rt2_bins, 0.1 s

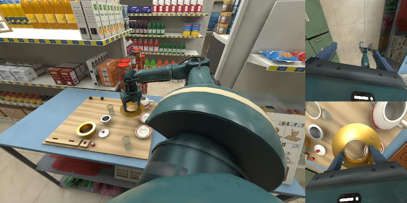R 421 -493 932, 13 -6 -99, -45 -89 0, 77. L 452 369 1133, 0 0 -100, 0 -100 0, 110. Base. Head -63 38. Camera 69 -77 1386, 36 -70 -62, -89 -46 0

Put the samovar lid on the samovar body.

0 112 119 139 128 128 116 97 128 128 128 128 128 128 0 128 128 128 128 128
